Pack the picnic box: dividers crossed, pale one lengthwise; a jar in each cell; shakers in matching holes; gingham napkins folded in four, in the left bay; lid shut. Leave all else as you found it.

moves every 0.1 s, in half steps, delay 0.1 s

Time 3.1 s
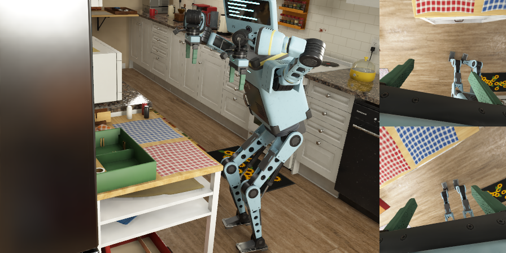C523 R509622759500600500472500596110e522600829 L560632694500600499472501596110e635585674

B542526517
B548530520
B550531521
B549530520
B544528519
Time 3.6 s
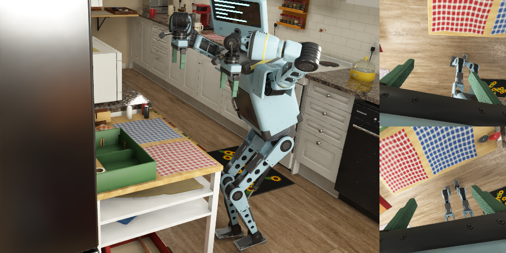C523 R492623729500600500466500594110e503600802 L548632668500600499465500594110e625585655

R500498502 B537524516
B528517512
B516509507
hold
B500500500
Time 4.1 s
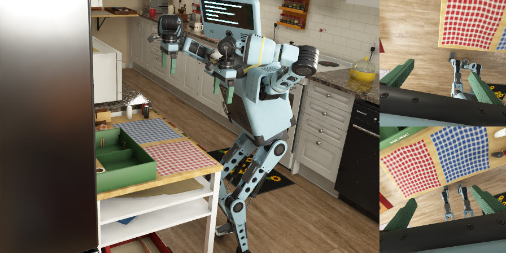C523 R483623709500600500461500592110e489600780 L542633650500600500461500592110e619585640

hold
B502502501
B504503501
B505503501
B505503502
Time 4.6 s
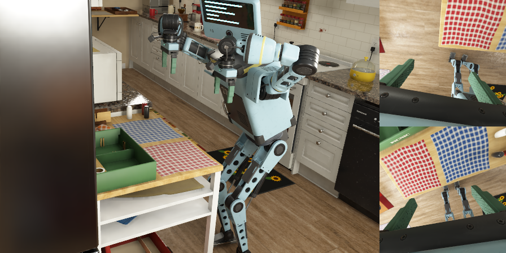C523 R483622709500600500461500592110e489600779 L542632650500600499461500592110e619585639

B505503502
B506503502
B507504503
B507504503
B507504503
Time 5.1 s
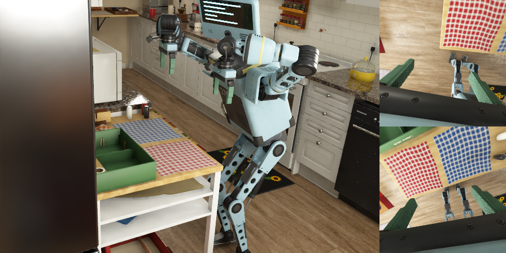C523 R481622705500600500460500592110e486600775 L541632647500600499460501592110e618585636

B508505503
B508505504
B508505504
B509505504
B509506503
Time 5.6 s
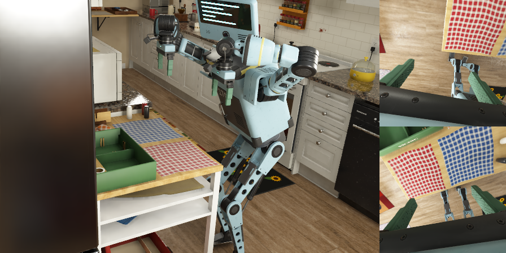C523 R479622699500600500459500591110e484600770 L540632642500600499459500591110e616585633

B509506503
B509506504
B509505504
B509505504
B509505504
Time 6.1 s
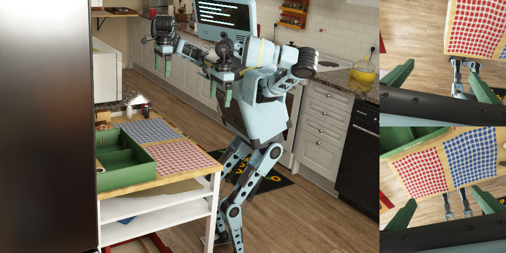C523 R477622693500600500458500591110e480600763 L538632636500600499458500591110e615585628

B509505504
B508505503
B508505503
B508505503
B507504503
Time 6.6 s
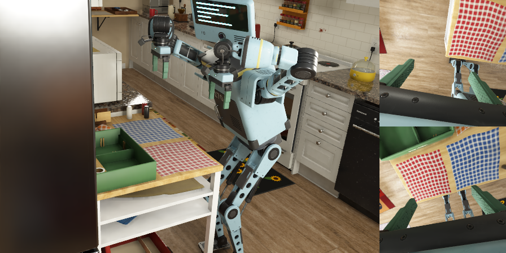C523 R475622687500600500457500590110e477600758 L537632631500600499456500590110e613585624

B506504503
B506504502
B505503502
B504502502
B504502502
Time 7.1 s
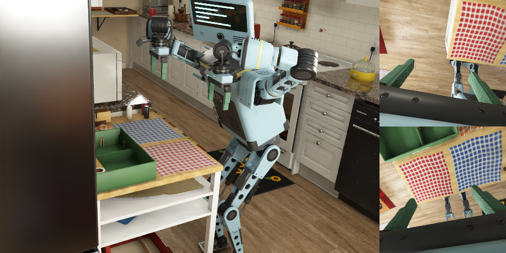C523 R473622683500600500456500590110e475600753 L536632628500600499455500590110e612585621

B503502501
B502502501
B502501501
hold
hold
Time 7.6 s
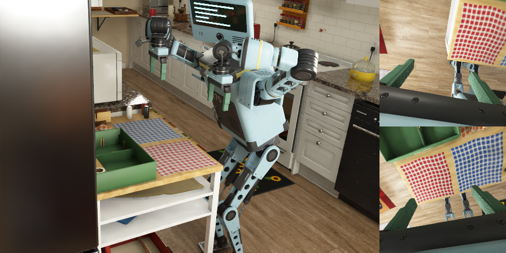C523 R473622681500600500455500589110e474600751 L535632626500600499455500589110e612585620

hold
hold
hold
hold
hold
hold
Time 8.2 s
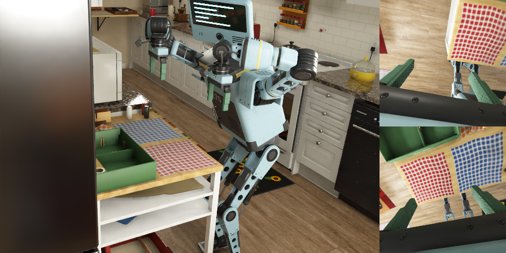C523 R472622681500600500455500589110e473600751 L535632626500600499455500589110e612585620

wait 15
R498500502 B500500501
R497500503 B500500502
R497500505500502500500 B500500503
R495500507 B500500505
R493500508500502500500 B499500506
R493500508500504500500 B499499507
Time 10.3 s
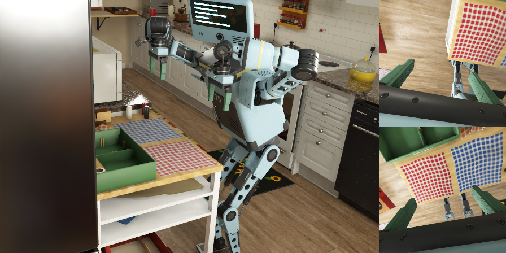C523 R472622681500600500455500589110e473600751 L536632626500600499454500589110e613585620

R492500512500504500500 B499499508
R489500515500504500500 B499500509
R488500513500504500500 B499500511
R488500513500504500500 B499500512
R487500517500506500500 B499499513
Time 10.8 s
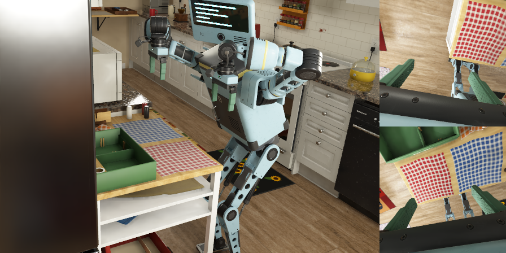C523 R472622681500600500455500590110e471600751 L541632625500600499451500587110e618585622

R486500519500506500500 B499499514
R484500520500506500500 B499499515
R484500520500506500500 B499499516
R484500522500506500500 B499499517
R481500525500508500500 B499500518
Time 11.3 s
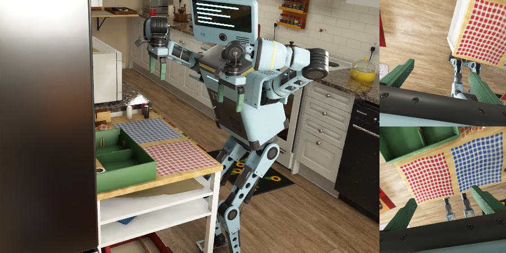C523 R472622681500600500456500590110e467601751 L548632624500600499447500585110e625585625

R479500525500508500500 B499500518
R481500525500508500500 B498499519
R481500527502508500500 B498499520
R480500529502508500500 B498499521
R478500529500508500500 B498499522
